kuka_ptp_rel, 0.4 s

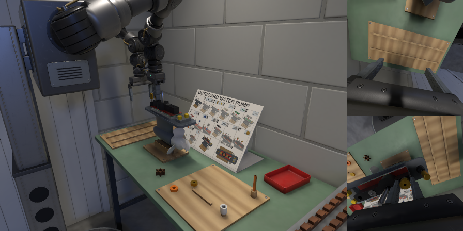R joints 113 -10 -127 101 -46 15 -153, 446 21 266, 0 0 -100, 14 99 0, 27. L joints 100 33 -124 113 -60 -2 79, 469 250 213, 0 0 -100, -100 -4 0, 110. Torso joints 855. Base. Camera -77 -959 560, 50 80 -34, 84 -54 -3

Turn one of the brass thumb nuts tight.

R: PTP_REL {A1 -1.69, A2 1.17, A3 2.76, A4 -0.24, A5 -3.64, A6 -0.96, A7 18.18}
R: GRIP(18.0)
L: PTP_REL {A1 0.02, A2 0.02, A3 0.00, A4 0.10, A5 -0.01, A6 -0.05, A7 0.07}
